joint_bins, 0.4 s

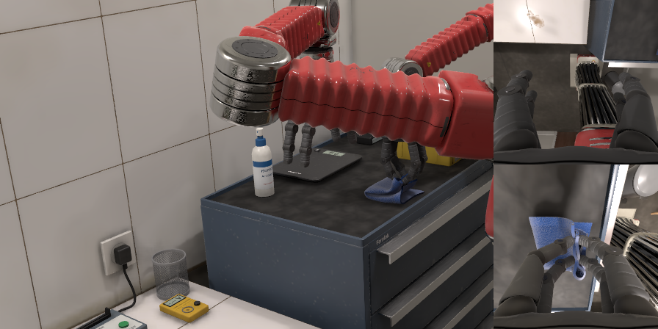R joints 105 45 -117 113 -87 71 62, 443 -211 50, -2 0 -100, -100 -5 2, 1, tips 18 -8 147, 18 9 148, -18 10 148, -18 -7 147. L joints 109 45 -89 119 -73 96 -15, 398 165 234, 0 0 -100, 0 -100 0, 126, tips 18 74 147, 18 -74 147, -18 -74 147, -18 74 147. Torso joints 539. Camera -348 1178 629, 64 -70 -32, -75 -65 -8

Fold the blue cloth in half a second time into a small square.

129 120 134 107 149 142 112 0 128 128 128 128 128 128 128 128 128 128 128 128 128 128 128 128 128 128 128 255 128 128 128 128 128 128 128 128 128 128 128 128 128
